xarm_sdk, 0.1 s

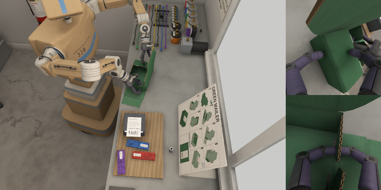R 516 -98 2, 66 11 -75, 17 -99 0, 0, tips 0 0 126, 0 15 127. L 503 74 61, 32 -71 -63, -31 -71 64, 53, tips 0 41 135, 0 -28 130. Base. Camera 739 -816 1101, -15 52 -84, 95 30 2
right.set_servo_cartesian([515.8, -97.8, 1.7, 179.7, -41.8, 9.9])
right.set_gripper_position(0)
right.move_thumb(0.0, -0.5, 126.2)
right.move_index(0.0, 15.1, 126.9)
left.set_servo_cartesian([503.1, 74.5, 60.9, 134.6, -26.3, 0.8])
left.set_gripper_position(356)
left.move_thumb(0.0, 41.0, 134.9)
left.move_index(0.0, -28.4, 130.2)
base.move(0.0, 0.0, 0.0)

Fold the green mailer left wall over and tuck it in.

right.set_servo_cartesian([513.6, -95.7, -8.6, 180.2, -41.5, 10.0])
right.move_thumb(0.0, 6.7, 120.6)
right.move_index(0.0, -4.2, 119.0)
left.set_servo_cartesian([503.4, 75.1, 60.4, 134.8, -26.3, 0.8])
left.set_gripper_position(252)
left.move_thumb(0.0, 30.2, 131.3)
left.move_index(0.0, -23.3, 129.0)
base.move(-0.1, 0.3, 0.0)
